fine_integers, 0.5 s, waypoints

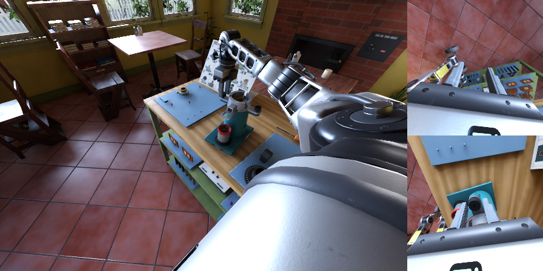R 490 -531 979, 0 0 -100, 8 -100 0, 35. L 359 240 1003, 0 0 -100, 87 -50 -1, 52. Base. Head -42 47. Camera 99 -53 1342, 51 -46 -73, -67 -74 0
49042,-53083,97857,-31387,-1250,-33,3462,35937,23992,100313,-27147,-15705,27,5168,0,0,0,-7319,8204

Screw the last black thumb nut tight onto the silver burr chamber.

49080,-53017,97932,-28620,-12936,-10,3462,35944,23997,100311,-27147,-15706,28,5168,24,2,1,-7313,8202
